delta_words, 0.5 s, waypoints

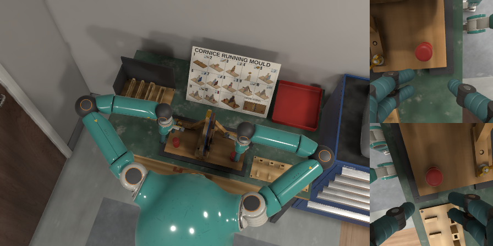R 191 1575 617, 0 100 0, 44 0 90, 42, tips 0 -30 145, 12 29 146, -12 29 147. L -131 1576 707, 0 100 1, -40 0 -92, 42, tips 0 30 145, 12 -29 147, -12 -29 146. Base. Camera 1718, -3 90 44, 100 3 0

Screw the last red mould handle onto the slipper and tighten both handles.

R right 37 up 42 near 27 tipaway 0 close 1t500500500i500500500m500500500 L left 44 up 43 near 5 cw 1 open 1t500500500i500500500m500500500 B500500500
